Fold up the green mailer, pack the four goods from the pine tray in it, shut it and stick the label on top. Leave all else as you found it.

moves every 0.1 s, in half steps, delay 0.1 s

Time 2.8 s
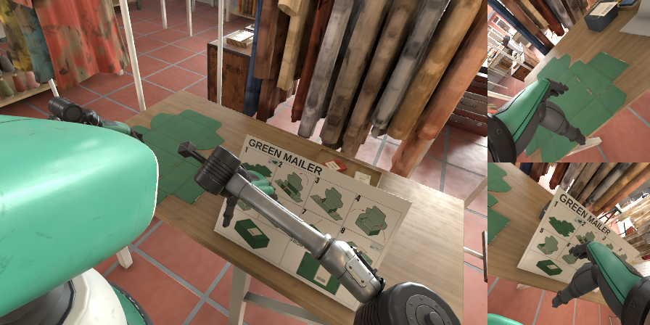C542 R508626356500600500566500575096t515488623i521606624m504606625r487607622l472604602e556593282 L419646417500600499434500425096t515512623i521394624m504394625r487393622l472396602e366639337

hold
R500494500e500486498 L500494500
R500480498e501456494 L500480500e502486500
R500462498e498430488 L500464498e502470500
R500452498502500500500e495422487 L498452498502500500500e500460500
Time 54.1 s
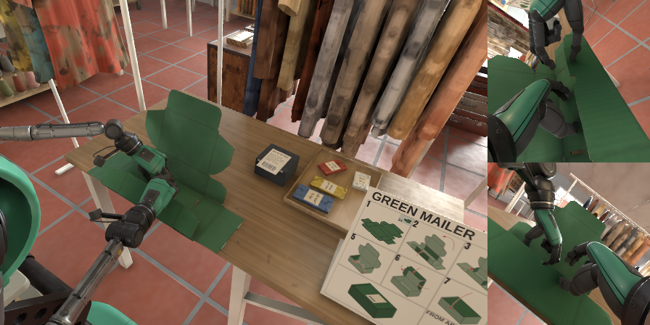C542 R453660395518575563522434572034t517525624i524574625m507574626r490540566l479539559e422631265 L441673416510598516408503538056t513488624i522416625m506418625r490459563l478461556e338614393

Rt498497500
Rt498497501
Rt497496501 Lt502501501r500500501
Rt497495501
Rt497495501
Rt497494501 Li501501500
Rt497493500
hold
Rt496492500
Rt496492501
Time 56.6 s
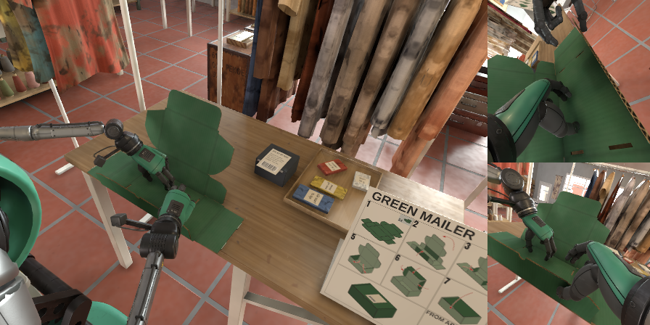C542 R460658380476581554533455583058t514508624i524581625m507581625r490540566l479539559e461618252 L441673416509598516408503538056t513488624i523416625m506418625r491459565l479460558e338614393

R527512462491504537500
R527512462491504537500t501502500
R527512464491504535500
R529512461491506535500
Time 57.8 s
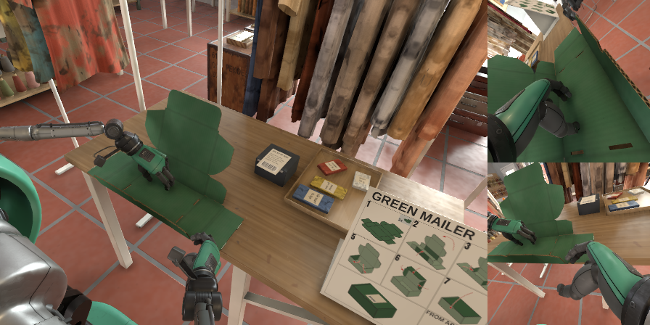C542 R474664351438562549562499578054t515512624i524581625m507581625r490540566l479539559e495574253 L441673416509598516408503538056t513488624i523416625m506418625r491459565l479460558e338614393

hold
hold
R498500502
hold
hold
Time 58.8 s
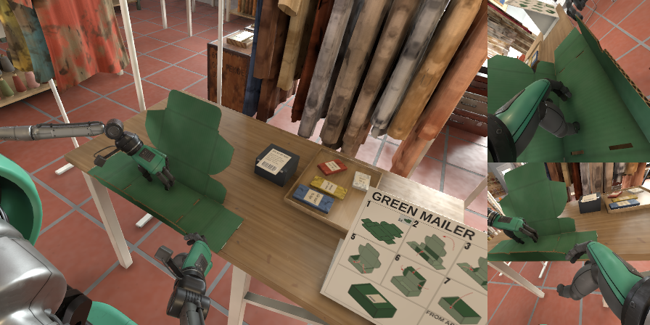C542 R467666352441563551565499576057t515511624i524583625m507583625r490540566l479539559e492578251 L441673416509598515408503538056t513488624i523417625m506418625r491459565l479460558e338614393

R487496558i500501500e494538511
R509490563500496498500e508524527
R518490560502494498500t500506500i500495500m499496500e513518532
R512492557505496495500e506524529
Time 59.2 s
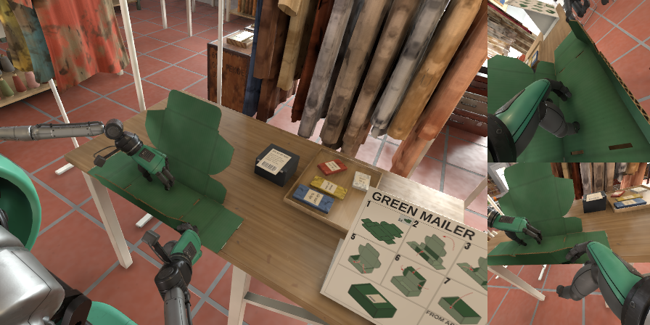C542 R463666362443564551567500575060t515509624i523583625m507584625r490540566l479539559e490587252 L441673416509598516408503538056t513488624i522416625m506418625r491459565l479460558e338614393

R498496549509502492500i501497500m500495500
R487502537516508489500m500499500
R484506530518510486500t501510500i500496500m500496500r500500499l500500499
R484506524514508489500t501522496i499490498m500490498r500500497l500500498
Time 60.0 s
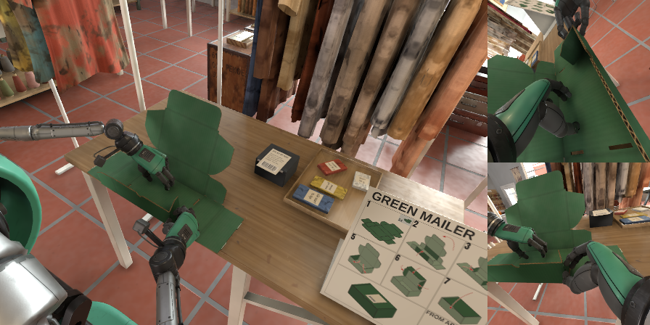C542 R460665376452562563568481570012t516539620i522565623m506566622r490540563l479539557e484602257 L441673416509598516408503538056t513488624i523416625m506418625r491459565l479460558e338614393

R490502518489486508500t500483505i501508502m500503503r500500503l500500503
R493502516489488506500t500497501i501502501m500496501
R494500509491490504500i500501500
R495500507493492504500t500507499i500498500m500500499
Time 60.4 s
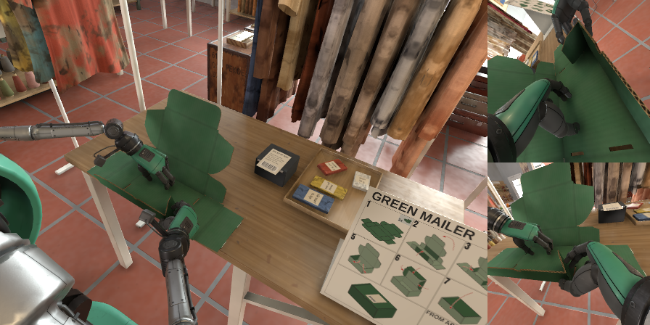C542 R457666379444563553561489578032t515523625i524572625m506567625r490540566l479539559e489599263 L441673416509598516408503538056t513489624i522418625m506418625r491459565l479460558e338614393

R495502505493492504500t501512498i499496499m500499499r500501498l500500498
R495502505495494503500t502512498i499494499m500498499r500500497
R497500505495496503500i499494499m500497499r500500497l501500497
R497500505t503509498i500493499m500497499r500500497
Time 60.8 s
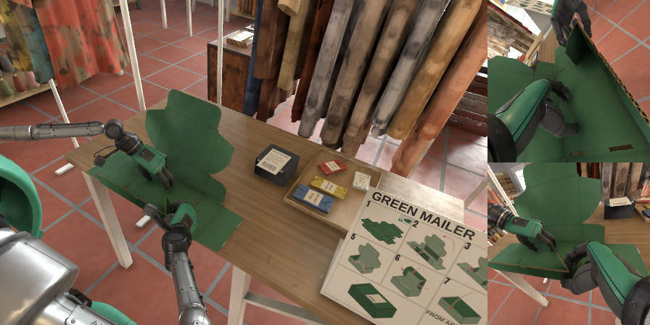C542 R456666379440564547557494582025t514528624i523571625m506566625r490540565l479539559e492596267 L441673416509598516408503538057t513489624i522418625m506418625r491459565l479460558e338614393

R497500505498498500500t502509498i500493499m500497499l501501498
R495500503t502510497m500497499r500501498l500501498
R494500501t502510497i499494498m500496499r500501498
R494500501t503510497i499494498m500496499
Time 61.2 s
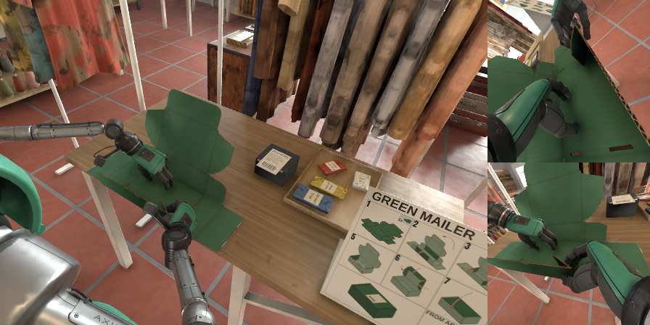C542 R455666379438565545556496583013t514535623i523565625m506561623r490541561l479540555e493594268 L441673416509598516408503538057t513489624i522418625m506418625r491459565l479460558e338614393

R496500503t503510497i499494498m500496499
Rt503509497m500495498
Rt503509497i500496499m499494498l500500499
R501500504t503509497i500496499
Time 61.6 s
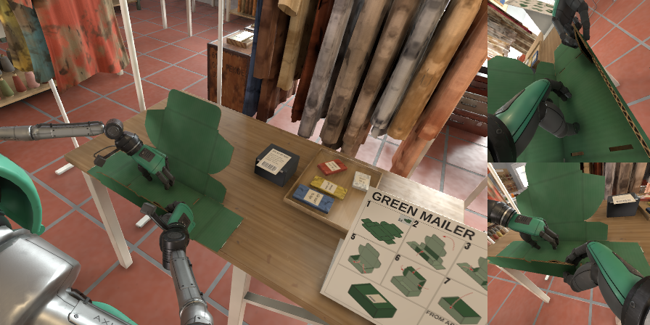C542 R454666379438565545556496583004t514540621i522560623m506559623r490541560l479540555e493595268 L441673416509598516408503538057t513489624i522418625m506418625r491459565l479460558e338614393

Rt503511497m499494498r500501498l500501499
Rt504512496i500496499m500493497l500501498
Rt504513495i500494499m500492496
Rt504514494i499493498m500490495
Rt504516494i499493498
Rt504517493i499492497m499489495
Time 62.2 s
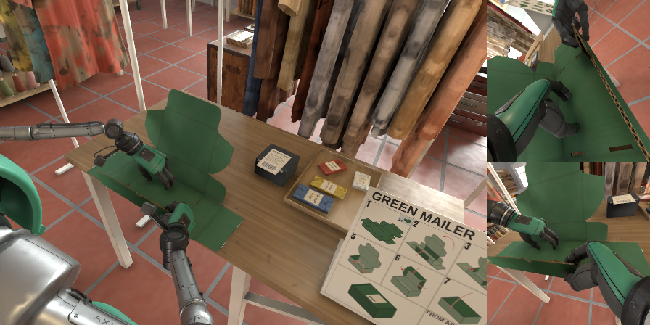C542 R454666379438565545556496583002t514541622i523558623m506557623r490542558l478541552e493594268 L441673416509598516408503538057t513489624i522418625m506418625r491459565l479460558e338614393

Rt504519492m499488494
R504500501500502500500t502512496i499495499m500493497
R516500497502508500500t500502499i500499499m501499499
R528500488502512500500t500499500i500501500m500501500
R538500478502508498500i500502500
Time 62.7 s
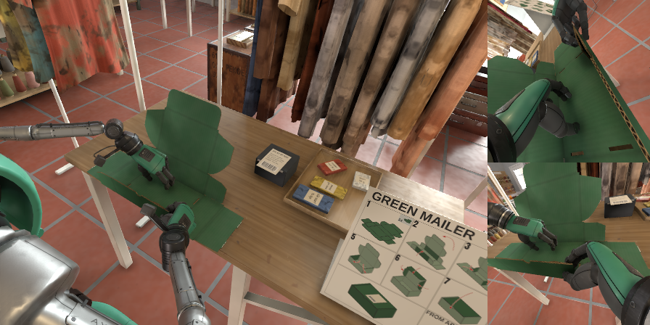C542 R455665378440564548559495581003t515539623i523558623m507557623r490542558l478541552e493595266 L441673416509598516408503538056t513489624i522417625m506418625r491459565l479460558e338614393

R543498473500502500500t500502499i499500500m499500500
R548494476495502505500t500502499i500499500m500501500
R558488492492500510500t500493500i500506500m500506500r500499502l500500501
R571482520496492509500t500484502i501514502m501513502r500500503l500499504
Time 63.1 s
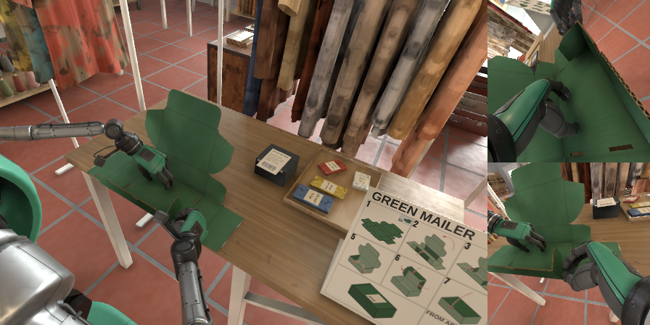C542 R465664373440564548561497579003t515540622i523559624m506558623r490542558l478541552e492591260 L441673416509598516408503538057t513489624i522418625m506418625r491459565l479460558e338614393

R582478540501486506500t500479502i501520502m500518502r500500504
R583478548503486505500t500480501i501517501m500517501r500500504l500500503
R580482553503488505500t500487501i500509500r500500502l500500502
R576486560503492504500m500505500r500500502
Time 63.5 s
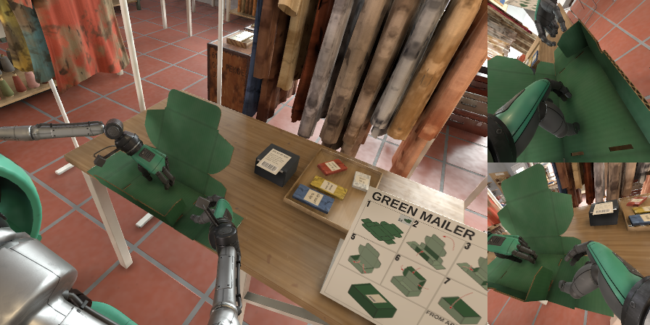C542 R482659381433560543554500584047t515517624i524580625m506578625r490541563l478540556e493592264 L441673416509598516408503538057t513489624i522418625m506418625r491459565l479460558e338614393

R569492567500496502500r500500502l500500502
R560498575l501500501
R555502581500504500500r500499501l501500501
R554504583500506500500r500499501
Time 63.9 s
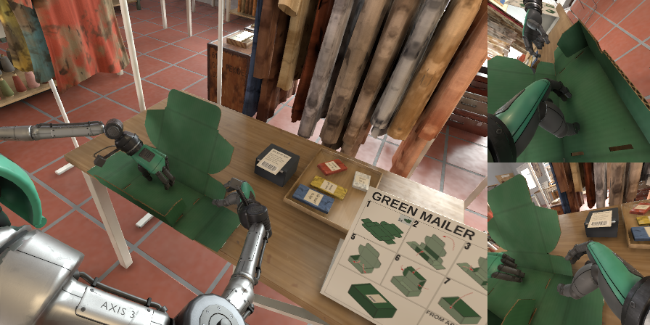C542 R496657396430558541551500586053t515513625i524581625m506581625r490541565l478540558e493599279 L441673416509598516408503538057t513489624i522418625m506418625r491459565l479460558e338614393

R551512581500506500500l500499501
R541528579503506504500
R516544566506504509500t500498500i500502500m500503500
R480556541506502511500
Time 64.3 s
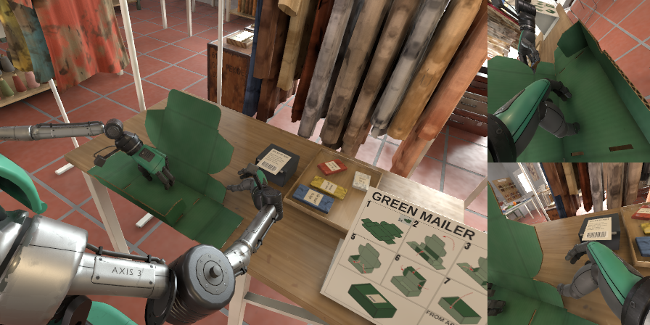C542 R505661413429555544553500585053t515513625i524581625m506581625r490540566l478539559e488605301 L441673416509598516408503538057t513489624i522418625m506418625r491459565l479460558e338614393

R465552519506502507500
R478532504503502504500
hold
R502504502t501499500
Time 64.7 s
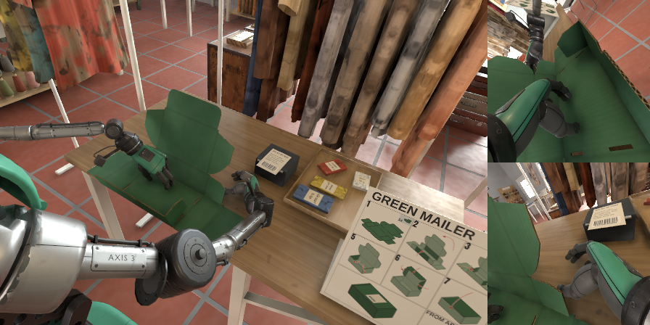C542 R499668417427550547554500584057t514511625i524583625m506583625r490540566l478539559e481610311 L441673416509598516408503538057t513489624i522418625m506418625r491459565l479460558e338614393

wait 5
R502502502
Rt500499499
hold
R503504504
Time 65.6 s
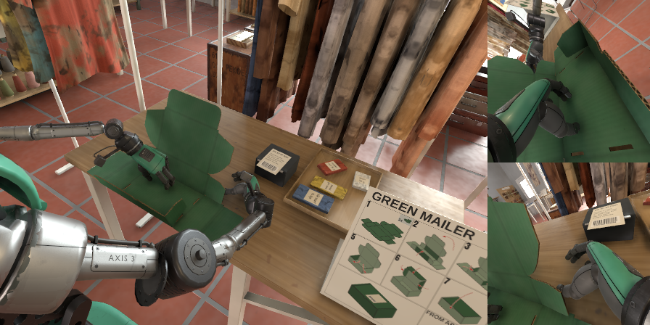C542 R500669416427550547554500584057t515511624i524583625m506583625r490540566l478539559e481610311 L441673416509598516408503538057t513489624i522418625m506418625r491459565l479460558e338614393

Rt500499500
hold
R500500502i500501500m500501500
R489492488500492500500
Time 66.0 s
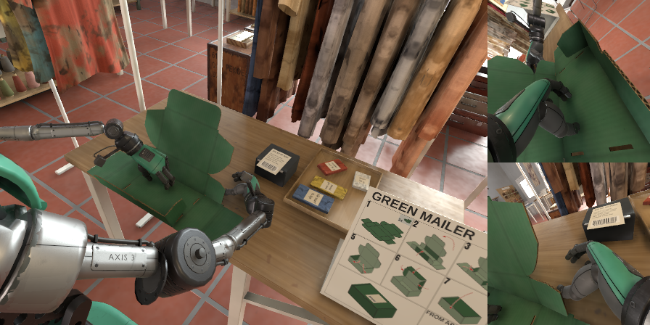C542 R500669417427550547554500584058t515510624i524583625m506583625r490540566l478539559e480610312 L441673416509598516408503538057t513489624i522418625m506418625r491459565l479460558e338614393

R474484471500480500500
R459484468498476500500
R452486475498476502500t500502500i500498500m500499500e516492470
R456492487491480508500t500504500i500495500m500495500
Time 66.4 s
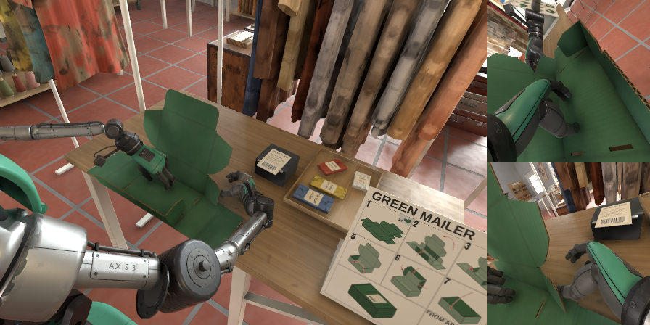C542 R494666411423551538544500590059t515510624i524584625m506584625r490540566l478539559e483610305 L441673416509598516408503538057t513489624i522418625m506418625r491459565l479460558e338614393

R467496499482486512500
R473502506477490517500i500499500m500500501
R477506509473492520500t502508500i500497500m500498500r500500499l501500499
R481508508471496518500t502515499i499493500m500494499r500500497l501500497
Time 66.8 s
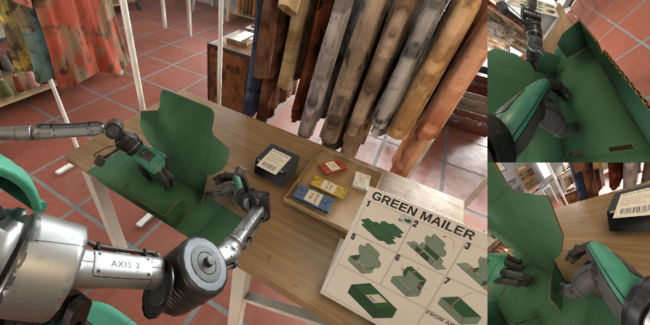C542 R486665409415547523533513594050t513515624i524580625m506580625r490540566l478539559e485607306 L441673416509598516408503538057t513489624i522418625m506418625r491459565l479460558e338614393

R483506508475498515500t503519497i499491499m500491498
R483506506484500509500t503526493i499486497m500486497r500500497l501500497
R483504506494504501500t503525491i499485496m500485496r500500497l500500498
R480504504505506493500t502513496i500489498m500491498l500500498
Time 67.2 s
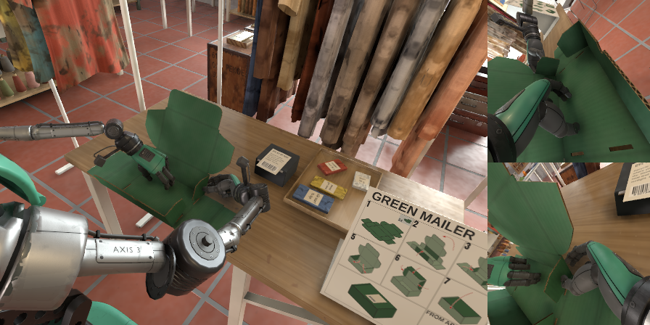C542 R481665409410540514528532590022t515534621i523571624m506571623r490540563l479539556e484605312 L441673416509598516408503538057t513489624i522418625m506418625r491459565l479460558e338614393

R480502500514510487500t501501501i500495500m500497501r500500497l500500498
R478502501518512486500t501503500i500495500m500498501l500501498
R478500502516510487500t501498501i500499500m500501501r500501497l500501498
R478502504514508489500t501500501i500498500m500498500r499501499l500501499
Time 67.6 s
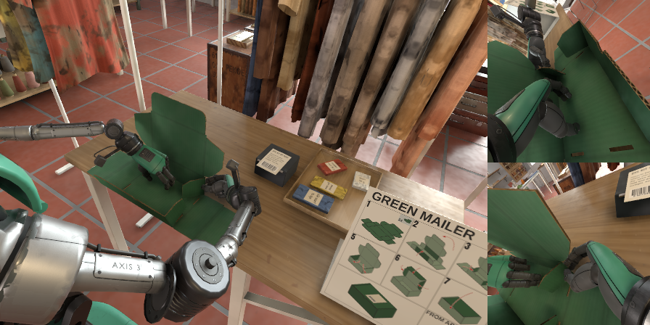C542 R479666409413545522536525590003t516544619i523562623m506562622r491540560l479539554e486607302 L441673416509598516408503538057t513490624i522418625m506418625r491459565l479460558e338614393

R479502508514508491500i500497500m500497500r499502500
R481504508513506491500t502502501
R485502507511506494500t503506499i500495499m500496499r500501500
R489502506511506494500t503508497m500496499
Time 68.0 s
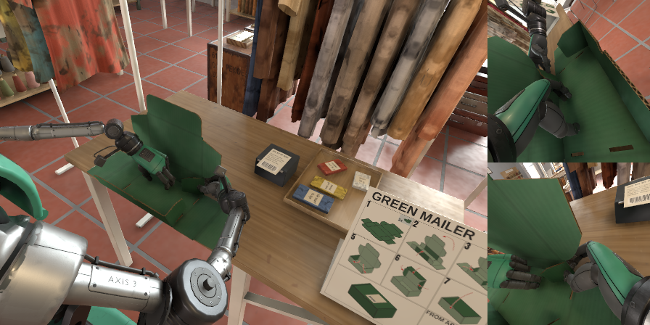C542 R476666410420549534544511589004t514542620i523561624m506562623r490542558l478541553e486610296 L441673416509598516408503538057t513490624i522418625m506418625r491459565l479460558e338614393

R491502506509504494500t503509497i499495499m500495499l500500501
R491502508505504497500t503509497i499494499
R492502510t503510496m499495498
R492502510t503512495i499492498m499494498
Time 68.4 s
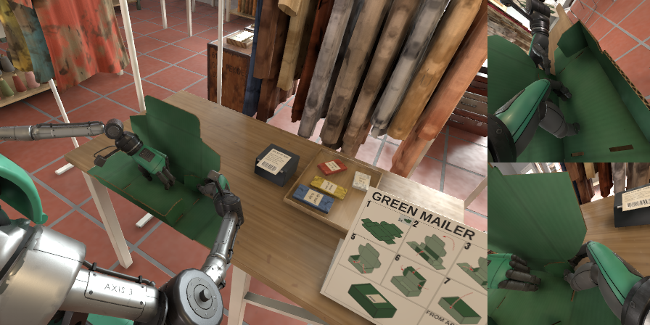C542 R475666410423550539548504588001t515544620i523560624m506560623r490542558l478541553e484611293 L441673416509598516408503538057t513490624i522418625m506418625r491459565l479460558e338614393

R492502510502500500500t504514494m499493498
R490502512t504515494i499491497m500493498
R490502512500500500500t504516493i499490497l501500500
Rt504517492i499489496m500492497l501500499
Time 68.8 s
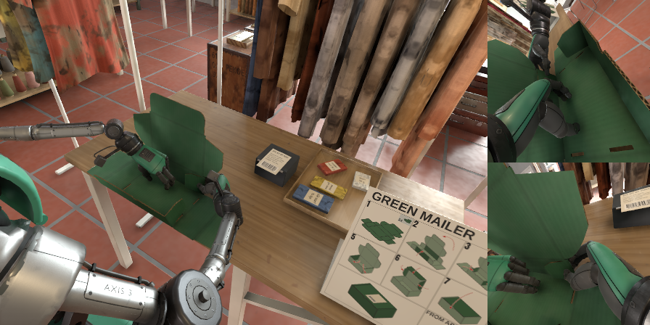C542 R476666411424550541549503587000t515544620i523560624m505559623r490542558l478541553e484612294 L441673416509598516408503538057t513490624i522418625m506418625r491459565l479460558e338614393

Rt504519491i499488496m500491497
hold
Rt504521490i498487496m499491496r500500499
Rt504522489i497486495m499490495l500501499
hold
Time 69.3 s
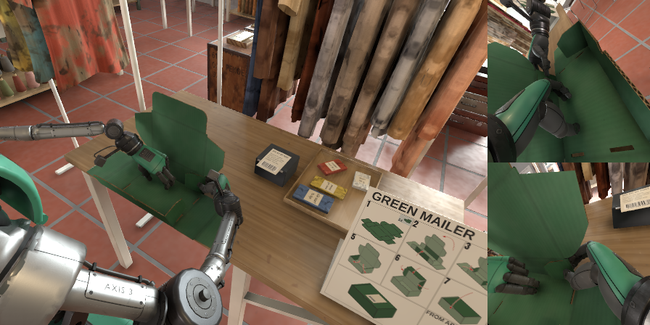C542 R476666411424550542550503587000t516545621i523560625m506558624r490542558l479541552e484612294 L441673416509598516408503538057t513490624i522419625m506418625r491459565l479460558e338614393

Rt505523487i498485494m500489495r500501499
hold
Rt505525486i498484493m500488494r500501499
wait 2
L491528498e502518481
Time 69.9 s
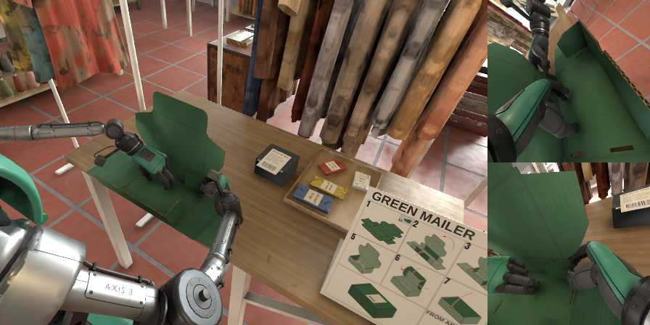C542 R476666411424550542550503587000t516545621i522560625m507558623r490543557l478542551e484612294 L441673416509598516408503538057t513490624i522419625m506418625r491459565l479460558e338614393

Le508534462
Le514542448
Le517540445
L492526500e521536445
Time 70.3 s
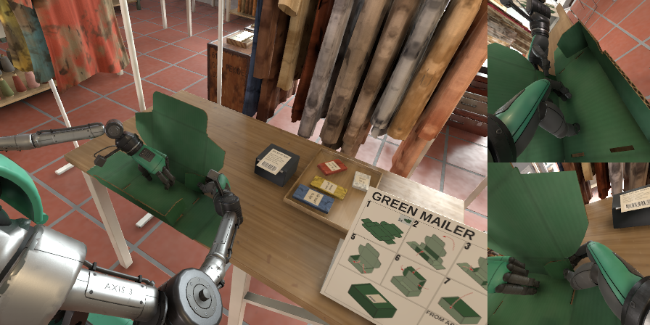C542 R476666411424550542550503587000t516545621i522560625m507558623r490543557l478542551e484612294 L441674416509598516408503538057t513491624i522419625m506418625r491459565l479460558e340619387

Le527534441
Le529530441
Le533524442
Le529516451
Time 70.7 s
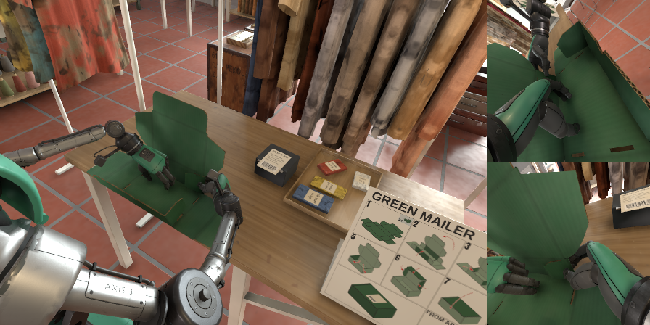C542 R476666412424550542550503587000t516545621i522560625m507558623r490543557l478542551e484612294 L441674416509598516408503538057t513491624i522419625m506418625r491459565l479460558e346625376

hold
hold
hold
R496500499498494500500t503513494i499492498m499494498 Lt502497500
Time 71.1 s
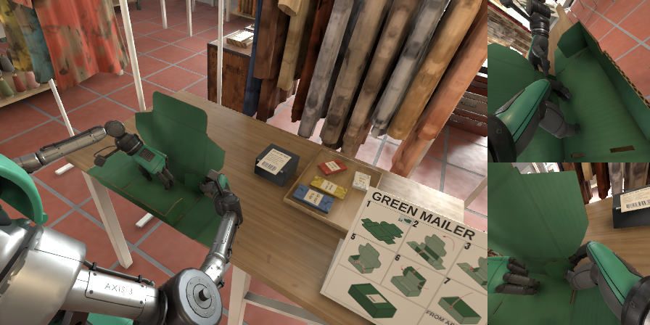C542 R476666412424550542550503587000t516545621i522560625m507558623r490543557l478542551e484612294 L441674416509598516408503538057t513491624i522419625m506418625r491459565l479460558e350627371

R505500493496490503500t501500500i500499500m500499500
R518500490493494506500t500499500i500501500m500501500e513486505
R534500489489500506500t500499499i500501499
R547496488498496498500t499499499i500502499m500501499
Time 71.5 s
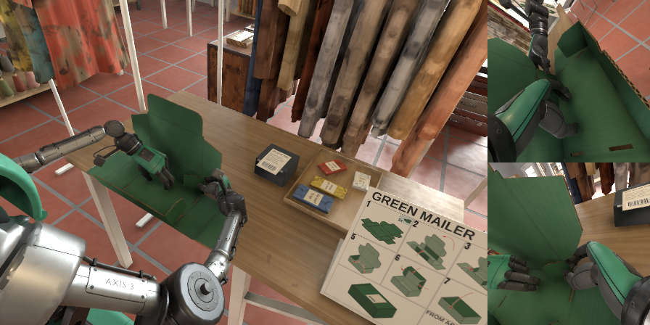C542 R477666410421549536546508589003t516543621i523562625m507561625r490543557l478542551e485610295 L441674416510598515408503538057t513489624i522417625m506418625r491459565l479460558e350627371

R547492488512486489500t500501500i499500500m500499499
R527486484515480483500t499492501i500506500m500506500r500499501l500499501
R508482478510478478500t499483503i501512501m500512501r500499502l500498504
R494476471505478473500t499476503i501517501m499517502r500497504l500499503
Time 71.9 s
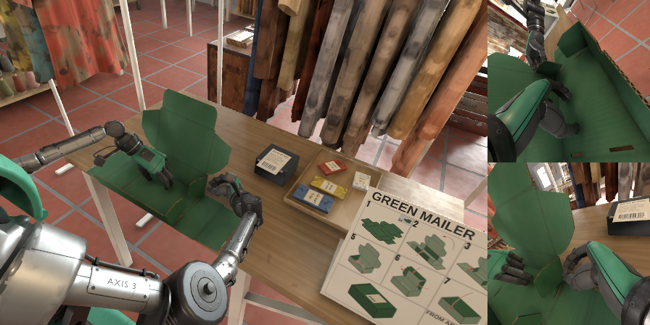C542 R485664407422553533538500592006t516542621i522563625m507562624r490543557l478541552e486609296 L441674416510598515408503538057t512490624i522418625m506418625r491459565l479460558e350627371

R485476466502478471500t500480502m499513501r500498506l501498503
R483476465502478471500t500487501i500505500r500500504l501498503
R483474467502478471500r500500504 L494522499
R481474469500476471500 L492502500498498500500e485500507
